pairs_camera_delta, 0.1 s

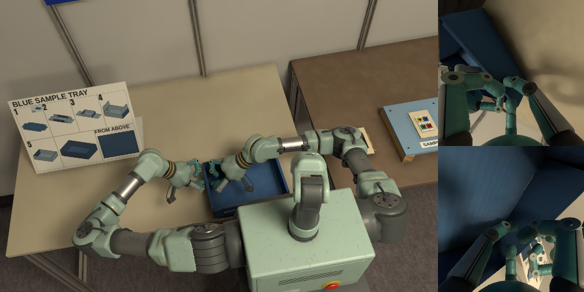R -17 134 1474, -62 53 57, -76 -23 -61, 12, tips 0 4 145, 16 9 108, -17 9 108. L -65 130 1453, 63 33 70, -75 48 45, 14, tips 0 -7 143, 16 -9 108, -17 -9 108. Base. Camera 1335, -8 -54 -84

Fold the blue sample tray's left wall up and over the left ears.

R: position x=+28 y=-25 z=-39 rotation rx=+0.1 ry=+1.4 rz=-0.9 grip=+1 thumb thumb_x=+0 thumb_y=-1 thumb_z=+0 index index_x=+0 index_y=+0 index_z=+0 middle middle_x=+0 middle_y=+0 middle_z=+0 | L: position x=+8 y=-8 z=-39 rotation rx=-0.2 ry=-1.3 rz=+0.8 grip=-1 thumb thumb_x=+0 thumb_y=+4 thumb_z=+2 index index_x=+0 index_y=+0 index_z=+0 middle middle_x=+0 middle_y=+0 middle_z=+1 | base forward=+0 left=+0 turn_left=+0.0
